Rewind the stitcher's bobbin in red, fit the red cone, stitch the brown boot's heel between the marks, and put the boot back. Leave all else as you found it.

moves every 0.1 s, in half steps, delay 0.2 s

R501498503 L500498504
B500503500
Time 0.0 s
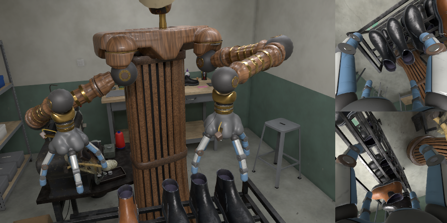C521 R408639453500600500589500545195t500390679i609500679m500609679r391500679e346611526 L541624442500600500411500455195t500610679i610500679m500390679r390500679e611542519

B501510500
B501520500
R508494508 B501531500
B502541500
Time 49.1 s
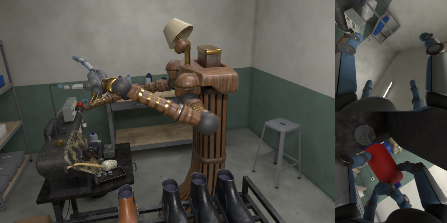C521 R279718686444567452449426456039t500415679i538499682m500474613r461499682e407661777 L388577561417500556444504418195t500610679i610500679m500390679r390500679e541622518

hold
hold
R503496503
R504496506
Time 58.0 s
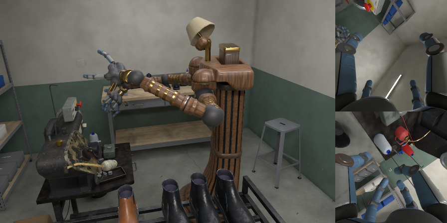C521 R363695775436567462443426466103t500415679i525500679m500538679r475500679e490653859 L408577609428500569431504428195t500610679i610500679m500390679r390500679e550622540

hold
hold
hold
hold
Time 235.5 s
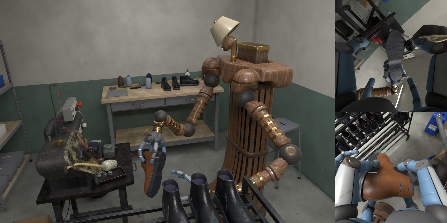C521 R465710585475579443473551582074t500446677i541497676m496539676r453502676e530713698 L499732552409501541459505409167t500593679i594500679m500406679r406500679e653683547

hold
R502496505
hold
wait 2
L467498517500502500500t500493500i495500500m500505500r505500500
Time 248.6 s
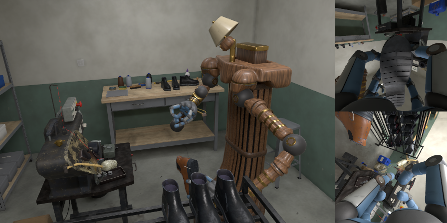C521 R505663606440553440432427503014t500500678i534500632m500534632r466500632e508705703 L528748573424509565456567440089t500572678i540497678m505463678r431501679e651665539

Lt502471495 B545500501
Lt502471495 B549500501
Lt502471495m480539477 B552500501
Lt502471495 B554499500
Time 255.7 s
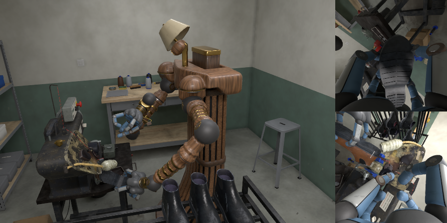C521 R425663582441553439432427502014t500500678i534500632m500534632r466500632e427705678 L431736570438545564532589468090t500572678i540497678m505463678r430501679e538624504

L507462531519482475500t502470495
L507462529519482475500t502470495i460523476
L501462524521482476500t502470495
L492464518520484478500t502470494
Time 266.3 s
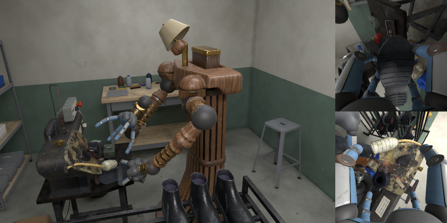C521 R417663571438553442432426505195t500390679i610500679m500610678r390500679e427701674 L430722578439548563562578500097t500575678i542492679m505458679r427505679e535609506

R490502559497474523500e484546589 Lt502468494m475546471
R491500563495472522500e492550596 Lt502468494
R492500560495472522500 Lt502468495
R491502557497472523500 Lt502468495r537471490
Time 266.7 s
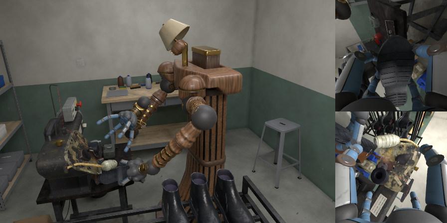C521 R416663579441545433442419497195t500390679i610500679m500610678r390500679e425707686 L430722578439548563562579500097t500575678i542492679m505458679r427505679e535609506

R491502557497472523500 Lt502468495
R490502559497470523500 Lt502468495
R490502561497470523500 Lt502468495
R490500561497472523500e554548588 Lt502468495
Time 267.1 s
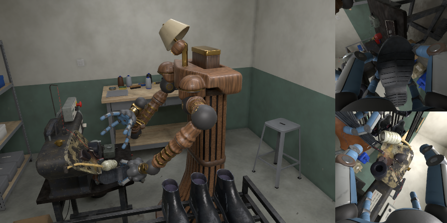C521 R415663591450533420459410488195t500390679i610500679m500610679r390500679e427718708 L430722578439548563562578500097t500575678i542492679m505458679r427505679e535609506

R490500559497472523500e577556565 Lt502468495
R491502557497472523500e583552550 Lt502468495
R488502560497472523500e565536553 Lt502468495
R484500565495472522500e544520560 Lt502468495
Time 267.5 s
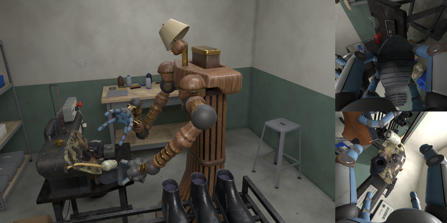C521 R413663604464524410479404483195t500390679i610500679m500610679r390500679e439729726 L430722578439548563562578500097t500575678i542492679m505458679r427505679e535609506

R478496573495476522500e537514557 Lt502468495
R472494583496482520500 Lt502468495
R467494590496486520500 Lt502468495
R462492595496486520500 Lt502468495
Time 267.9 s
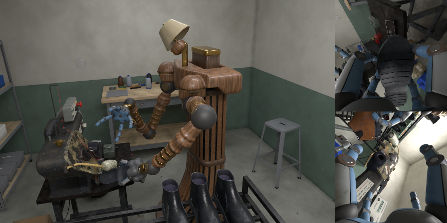C521 R409663618478516404499401484195t500390679i610500679m500610679r390500679e452736738 L430722578439548563562578500097t500575678i542492679m505458679r427505679e535608506

R458492600497486518500 Lt502468495
R459492602497488518500 Lt502468495
R459492602495488517500e500492548 Lt502468495
R460490600494486519500e492486551 Lt502468495
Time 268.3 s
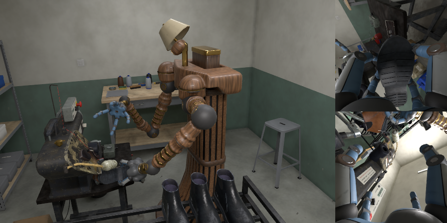C521 R401660639485510402515402488195t500390679i610500679m500610679r390500679e459737747 L430722578439548563562578500097t500575678i542492679m505458679r427505679e535608506

R458492600496486520500e485482550 Lt502468495
R458492600497488518500e482480549 Lt502468495
R455490596497488518500e475478550 Lt502468494
R452488593496488520500e468472551 Lt502468494
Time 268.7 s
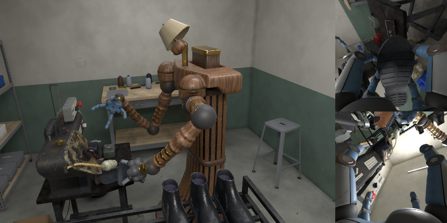C521 R393658661494504400530405495195t500390679i610500679m500610679r390500679e459736757 L430722578439548563562578500097t500575678i542492679m505458679r427505679e535608506

R444484581497488518500e456464553 Lt502468495
R432480565498490516500e442454551 Lt502468495
R417474548499494517500 Lt502468495
R408470533499496517500 Lt502468494
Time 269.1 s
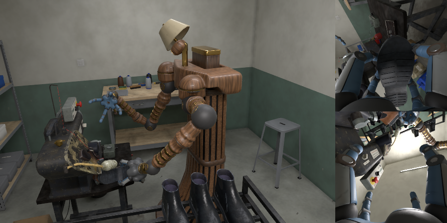C521 R382655679502500400543410501195t500390679i610500679m500610679r390500679e454730768 L430722578439548563562578500097t500575678i542492679m505458679r427505679e535609506

R404466527498496516500 Lt502468494
R404464527498496516500 Lt502468494
R404466527499496517500e423428518 Lt502468495
R405466525500496515500e425424514 Lt502468495
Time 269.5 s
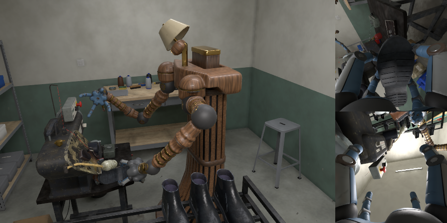C521 R362648687507499400555416504195t500390679i610500679m500610679r390500679e437717776 L430722578439548563562578500097t500575678i542492679m505458679r427505679e535609506

R403466524500498515500e427424504 Lt502468494
R406466523499498517500e429422494 Lt502468494
R418468514498498514500e437428489 Lt502468494
R436476497499498513500 Lt502468494
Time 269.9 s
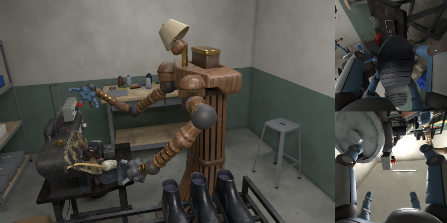C521 R341641694511500401565424507195t500390679i610500679m500610679r390500679e421701779 L430722578439548563562578500097t500575678i542492679m505458679r427505679e535609506

R463484476 Lt502468494
R491492455501502503500 Lt502468494
R513496449 Lt502468494
R523494460 Lt502468494
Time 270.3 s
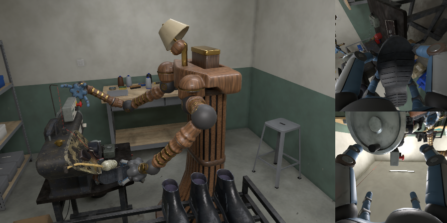C521 R328636692513500401570429509195t500390679i610500679m500610679r390500679e409688776 L430722578439548563562578500097t500575678i542492679m505458679r427505679e536609506

R521494476 Lt502468494
Lt502468495
R504500500 Lt502468495
Lt502468494
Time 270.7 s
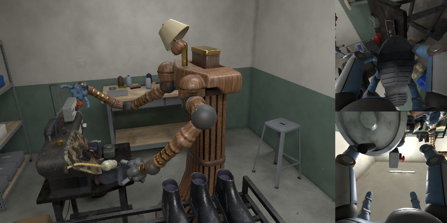C521 R332635684512500401570429508195t500390679i610500679m500610679r390500679e410691773 L430722578439548563562578500097t500575678i542492679m505458679r427505679e535609506

Lt502468494
Lt502468494
Lt502468495
Lt502468495m476547471
Lt502468494
R504498500 Lt502468494
Lt502468494
Rt500501500 Lt502468495
Rt500501501 Lt502468495
Lt502468495
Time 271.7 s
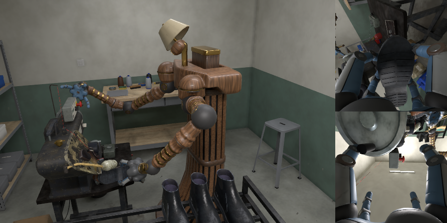C521 R332635684512500401570429508195t500390678i610500679m500610679r390500679e410691773 L430722578439548563562578500097t500575678i542492679m505458679r427505679e535609506

R512498503e502500505 Lt502468494
R548500509e524522516 Lt502468494
R582506517e543546520 L503500499501498498500t502468494
R594530520t500503501e559566514 Lt502467494
R580554516t500503501e563570505 Lt502467495
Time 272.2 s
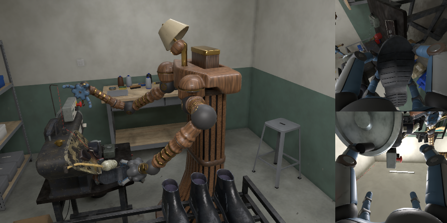C521 R338636685512501401571430508195t500389679i610500679m500610679r390500679e412693774 L430722578439548563562579500097t500575678i542492679m505458679r427505679e536609506

R554578512t500503501e558564492 Lt502468495
R526590506t500502500e548554483 L502500501500498496500t502468495
R496594498e527536481 Lt502468495
R468588493e506516481 Lt502467495
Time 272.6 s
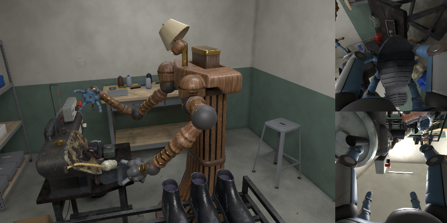C521 R352649688511500401571430508195t500392680i610500679m500610679r390500679e426708776 L430722578439548563562579500097t500575678i542492679m505458679r427505679e535609506

R442570489t500496498e477492482 Lt502468495
R422548485t500493498e455468483 Lt502468495
R410518482t500491497e437448484 Lt502468495
R410488482t500489497e428434485 Lt502467495
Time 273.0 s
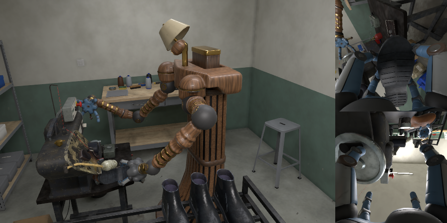C521 R343666686512500401571430509192t500398681i610500679m500610679r390500679e428712772 L430722578439548563562579500097t500575678i542492679m505458679r427505679e535609506

R420454484t500491497 Lt502467495
R436430488t500494498 Lt502467494
R462412493 Lt502467494
R488406497e466448503 Lt502467494
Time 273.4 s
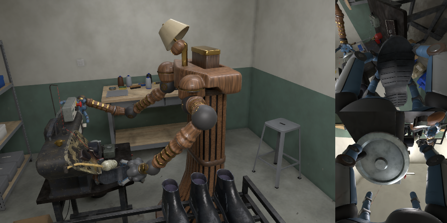C521 R325662682513500401569428509195t500387678i610500679m500610679r390500679e414699768 L430722578439548563562579500097t500575678i542492679m505458679r427505679e536609506

R510416502t500504501e482466512 L506498502499500497500t502467494
R524434504t500506503e494484510 L508496506497500497500t502467495
R536450507t500507503e502498510 L508496508496500498500t502468495
R542458509t500508504e508504512 L509496510496500498500t502468495
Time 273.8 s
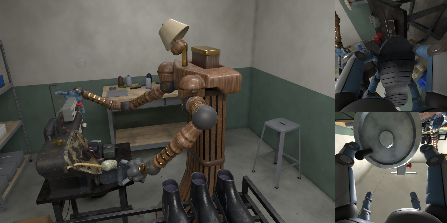C521 R322644682512501401569429508195t500383676i610500679m500610679r390500679e407688769 L430722578439548563561579500097t500575678i542492679m504458679r427506679e536609506

R546466509t500509504e510508513 L511496511496500498500t502468495
R542476509t500509504 Lt502468495
R528486505t500509503 Lt502468495
L508498506t502468495r540469489
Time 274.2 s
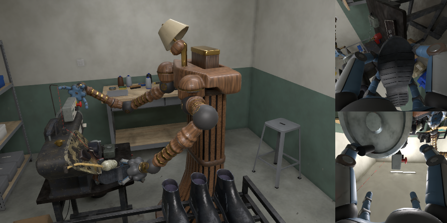C521 R330636684511501401570429507195t500387678i610500679m500610679r390500679e409689773 L430721579438549562561579498097t500575678i540491678m502458679r425507679e538609506

Lt502468494
Lt502468495
R504500500 L508498508498500499500t502468495
Rt500501500 Lt502468495
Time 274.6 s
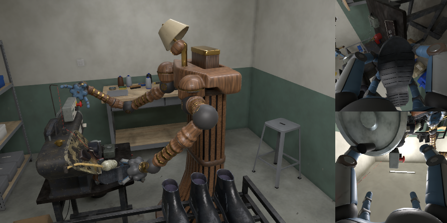C521 R332635684511501401571430508195t500394680i610500679m500610679r390500679e410690774 L430721579439549562561579498097t500575678i540490678m501458679r425507679e537609506

Rt500500501 L508498506t502468495
Rt500499500 Lt502468495
L508500506498500499500t502468495
L508500506496500500500t502468495
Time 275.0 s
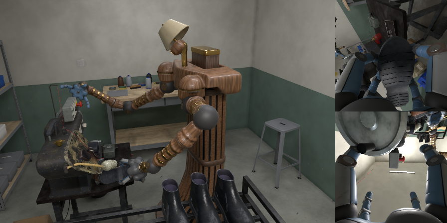C521 R332635684512501401571430508195t500392680i610500679m500610679r390500679e410690774 L430721579439549562561579498097t500575678i539490678m501458679r425508679e538609506

Rt500499500 L508500506496502500500t502468495
L508498506496502500500t502468495
Lt502468495m481547471
L508498506496500500500t502468495
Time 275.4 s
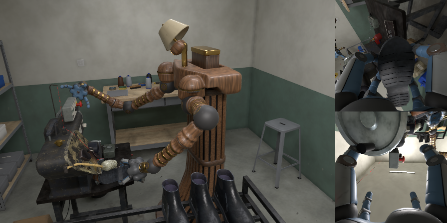C521 R332635684512501401571430508195t500391679i610500679m500610679r390500679e410690774 L430721579439549562560580496097t500575678i539490678m500458679r424509679e538609506

Lt502468495m482547471
Rt500500499 Lt502468495
Lt502468495m483547471
Lt502468495
Lt502468495
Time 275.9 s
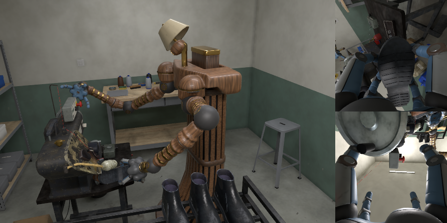C521 R332635684512501401571430508195t500391679i610500679m500610679r390500679e410690774 L431721579438549561560580495097t500575678i538490678m500458679r424509679e538610506

Lt502468495
Lt502468495
Lt502468495m484547471
L508498508497500501500t502468495
Rt500501501 Lt502468495
L510496508t502468495
L510496508496502500500t502468495
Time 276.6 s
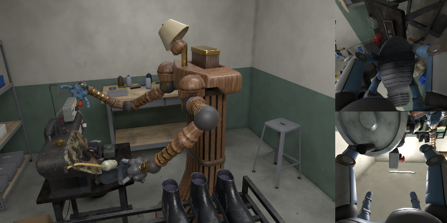C521 R332636684512500401571430508195t500390678i610500679m500610679r390500679e410690774 L431722579438549561559580495097t500575678i538490678m500458679r424509679e539610506

Lt502468495
Lt502468495i462530476m485546472r542467489
Lt502468495
Lt502468495m486546472
Lt502468495
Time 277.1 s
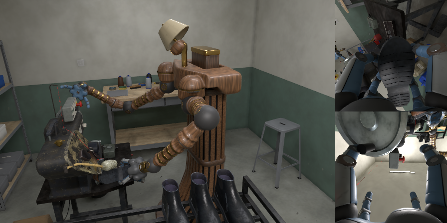C521 R332636684512501401571430508195t500390679i610500679m500610679r390500679e410690774 L431722579439550561559580494097t500575678i538490678m499459679r424510679e539610506

Lt502468495
Lt502468495
R514498504 Lt502468495
R547500511 L506496507t502468495m487546472
R581506519 L505496504t502468495
R593530522t500503501e558564516 L505496504497500501500t502468495
R580554521e563566509 Lt502467495
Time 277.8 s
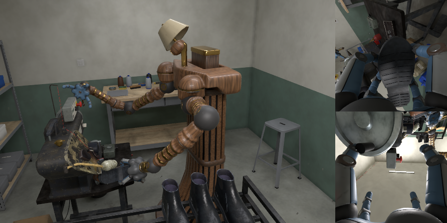C521 R338636685512501401571430508195t500389679i610500679m500610679r390500679e412693775 L431722579439550561559580494097t500575678i538490678m500459679r424510679e539610506

R553578513e559564494 Lt502468495
R526590506e546554484 Lt502468495
R496594498e527536481 Lt502468495
R467588495t500498499e506514481 Lt502467495
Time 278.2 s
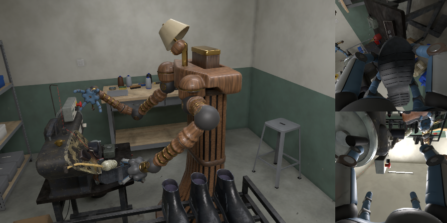C521 R352649688511500401571430508195t500392680i610500679m500610679r390500679e426707776 L431721579438549561559580495097t500575678i538490678m500459679r424510679e538610506

R441570490 Lt502467495m488546472
R422548485t500493498 Lt502467495
R412518483t500491497 Lt502467494
R410490482t500490497e427434487 Lt502467494
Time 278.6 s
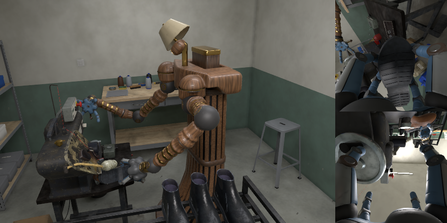C521 R343665686512500401571430509193t500397681i610500679m500610679r390500679e429712772 L431722579438549561559580495097t500575678i538490678m500459679r424510679e538610506

R419454486t500491497 Lt502467494
R436430488 Lt502467495r541467490
R462410493 Lt502467495
R487404499e465446505 L507496505t502467495
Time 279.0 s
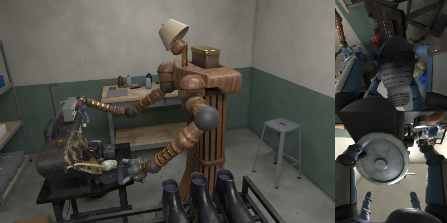C521 R325662682513500401569428509195t500388678i610500679m500610679r390500679e414699769 L431722579438549561559580495097t500575678i538490678m500459679r424510679e539610506

R509416504t500503501 L508496508t502467495
R526436506t500506502 L509494510t502467495
R536450508t500507502 L511494511t502467495
R542456509t500508503 L510494513t502467495
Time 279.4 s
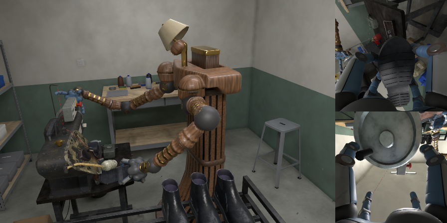C521 R322644682512501401570429508195t500383676i610500679m500610679r390500679e407688770 L431722579438549561559580495097t500575678i538490678m500459679r424510679e539610506

R546466509t500508503 L510494513t502467495m489546473
R542476509t500508503e511508511 L511494511t502467495
R526488506t500509503e504502506 Lt502467495
Rt500507503 Lt502467495
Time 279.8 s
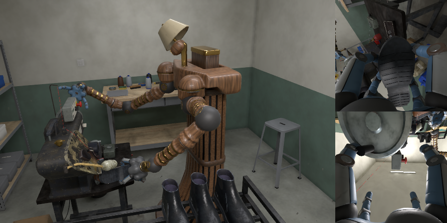C521 R330636683511501401570429507195t500387677i610500679m500610679r390500679e409690773 L431721580438549561559580495097t500575678i538490678m500459679r424510679e540610506

R504500502 Lt502467495
Lt502467495
Lt502467495r541467490
Rt500502501 Lt502467495m490546473
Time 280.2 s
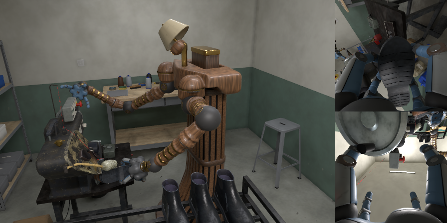C521 R332635684511501401571430508195t500392679i610500679m500610679r390500679e410690774 L432721580438549561560580495097t500575678i538490678m500459679r424510679e540610506

R514500502 Lt502467495
R548500509t500502501 L504498506t502467495
R582508517t500502501e543548516 L505498504497502501500t502467495r540467490
R592532519e558564516 L505496504t502467495
R579556518e563568505 Lt502467495
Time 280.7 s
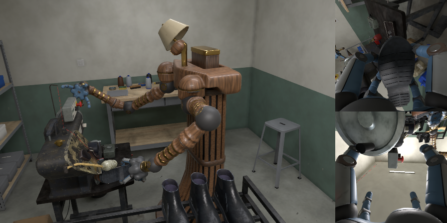C521 R335635685511501401571430508195t500391679i610500679m500610679r390500679e412693775 L432721580438549561560580495097t500576678i538490678m500459679r424510679e540611506

R553578513e558564492 Lt502467495
R526590506t500499500e546554483 Lt502467495
R496596500t500498499e526538479 Lt502467495
R467588495t500496498e504516480 Lt502467495
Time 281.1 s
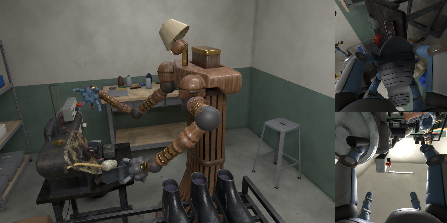C521 R352646688511500401571430508195t500394680i610500679m500610679r390500679e426707777 L432721580438549561560580496097t500575678i538490678m500459679r424510679e540610506

R441570490t500494498e477490482 Lt502467495m491546473
R422548485t500492497e455468483 Lt502467495
R410518482t500491497e435448484 Lt502467494m491546472
R409490484t500490496e426434484 Lt502467494
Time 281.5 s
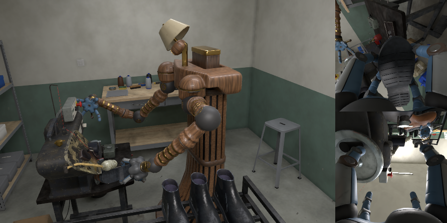C521 R346664686512500401571430509193t500397681i610500679m500610679r390500679e429712772 L432721580438549561559580495097t500575678i538490678m500459679r424510679e539610506

R419456486t500491497e428426485 Lt502467494
R437430489e436426488 Lt502467495
R464410493e450436494 Lt502467495
R487404499t500501500e465448501 Lt502467495
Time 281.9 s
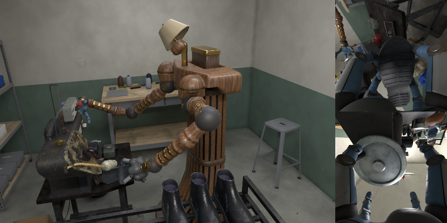C521 R326664683513500401569428509195t500388678i610500679m500610679r390500679e414699769 L432722580438549561559580495097t500576678i538491678m500459679r424510679e540611506

R509416504t500504501e480466507 L505496509t502467495
R526434506t500507502e494484510 L506496511t502467495
R536450507t500508503 L508494512t502467495
R542458509t500508504 L508494512t502467495
